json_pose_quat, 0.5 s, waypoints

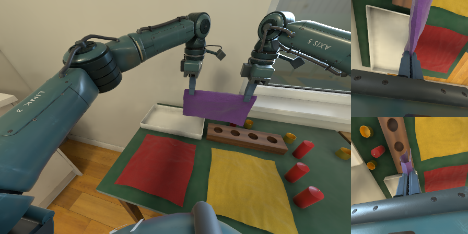R 552 -162 255, -1 1 -100, -100 9 1, 2. L 570 36 254, -1 -1 -100, -99 10 0, 2. Base. Camera 114 16 484, 77 15 -62, 19 -98 0
{"right": {"position": [0.552, -0.162, 0.255], "rotation": [0.000, 0.676, -0.737, -0.004], "gripper": 0.002}, "left": {"position": [0.570, 0.036, 0.254], "rotation": [0.006, 0.670, -0.742, 0.002], "gripper": 0.002}, "base": [0.000, 0.000, 0.000]}

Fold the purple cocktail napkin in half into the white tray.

{"right": {"position": [0.553, -0.162, 0.255], "gripper": 0.000}, "left": {"position": [0.570, 0.037, 0.254], "gripper": 0.005}, "base": [0.021, 0.044, 0.000]}
